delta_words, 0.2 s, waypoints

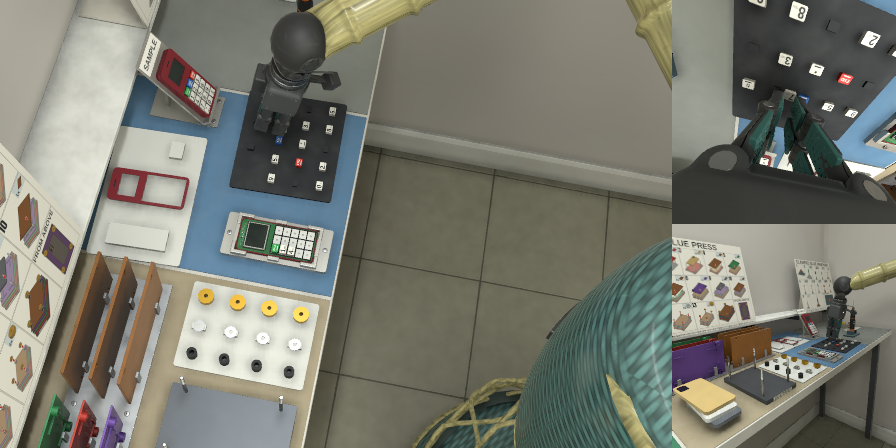R -33 1401 827, -18 98 2, -16 -1 -99, 13. Base. Camera 2245, 5 91 41, 100 -5 0

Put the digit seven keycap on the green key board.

R right 6 up 12 near 45 tipnear 1 tipleft 2 close 6 B500500500
